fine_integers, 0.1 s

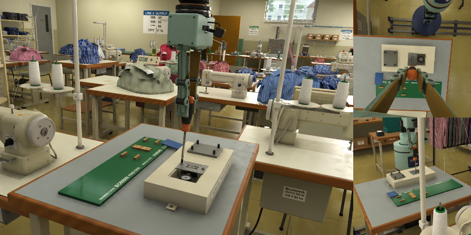R 631 -220 228, 0 0 -100, 9 100 0, 32. Base. Camera 377 505 417, 35 -90 -28, -93 -38 5
63065,-22021,22770,1475,31370,46,3206,0,0,0

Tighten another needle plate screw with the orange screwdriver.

63057,-22016,22771,942,31412,17,0,2,-1,1
